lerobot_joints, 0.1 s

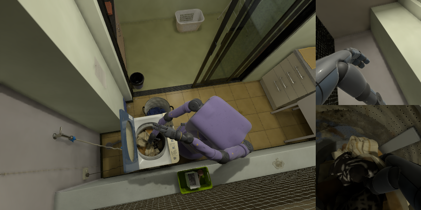R joints 44 28 -69 35 62 -39 2, 483 -368 630, -40 -11 -91, 91 10 -41, 3, tips 18 44 102, 26 63 106, 7 63 106. L joints 127 -19 -76 47 35 -17 86, 481 -297 1547, 39 -86 -32, -36 18 -91, 83, tips 17 11 104, 26 -92 106, 7 -92 106. Torso joints 383. Camera 629 -160 2440, -26 -25 -93, -72 70 1
{"right_j1.pos": 44.3, "right_j2.pos": 27.6, "right_j3.pos": -69.5, "right_j4.pos": 35.2, "right_j5.pos": 62.3, "right_j6.pos": -38.8, "right_j7.pos": 2.5, "right_grip.pos": 4, "right_thumb_x.pos": 18.1, "right_thumb_y.pos": 44.1, "right_thumb_z.pos": 102.2, "right_index_x.pos": 26.3, "right_index_y.pos": 62.9, "right_index_z.pos": 105.8, "right_middle_x.pos": 7.2, "right_middle_y.pos": 63.0, "right_middle_z.pos": 105.8, "left_j1.pos": 126.9, "left_j2.pos": -18.7, "left_j3.pos": -76.5, "left_j4.pos": 46.8, "left_j5.pos": 35.0, "left_j6.pos": -16.9, "left_j7.pos": 86.2, "left_grip.pos": 100, "left_thumb_x.pos": 16.9, "left_thumb_y.pos": 11.0, "left_thumb_z.pos": 104.2, "left_index_x.pos": 26.3, "left_index_y.pos": -91.8, "left_index_z.pos": 106.4, "left_middle_x.pos": 7.2, "left_middle_y.pos": -91.8, "left_middle_z.pos": 106.4, "t1.pos": 383.4}

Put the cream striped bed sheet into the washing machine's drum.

{"right_j1.pos": 44.3, "right_j2.pos": 27.9, "right_j3.pos": -69.4, "right_j4.pos": 35.7, "right_j5.pos": 62.2, "right_j6.pos": -39.1, "right_j7.pos": 2.7, "right_grip.pos": 0, "right_thumb_x.pos": 20.7, "right_thumb_y.pos": 66.2, "right_thumb_z.pos": 88.0, "right_index_x.pos": 26.3, "right_index_y.pos": 42.5, "right_index_z.pos": 97.9, "right_middle_x.pos": 7.2, "right_middle_y.pos": 53.5, "right_middle_z.pos": 102.9, "left_j1.pos": 127.0, "left_j2.pos": -18.7, "left_j3.pos": -76.5, "left_j4.pos": 46.8, "left_j5.pos": 35.0, "left_j6.pos": -16.9, "left_j7.pos": 86.2, "left_grip.pos": 100, "left_thumb_x.pos": 16.9, "left_thumb_y.pos": 11.9, "left_thumb_z.pos": 104.0, "left_index_x.pos": 26.3, "left_index_y.pos": -92.0, "left_index_z.pos": 106.3, "left_middle_x.pos": 7.2, "left_middle_y.pos": -92.0, "left_middle_z.pos": 106.3, "t1.pos": 383.4}
